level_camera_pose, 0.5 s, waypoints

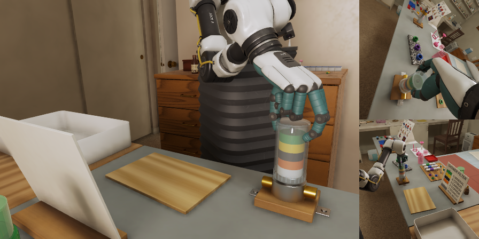R 196 150 444, 0 100 0, 54 0 -84, 48, tips 14 13 124, 24 76 125, 6 78 125, -10 41 62, -21 39 56. Camera 296, -1 27 96, 100 5 0
R549537361500600500554500416048t500500500i500500500m500500500r500500500l500500500

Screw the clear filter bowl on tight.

R549537361500600500453500412034t502523496i498486497m500485496r500500496l500501497
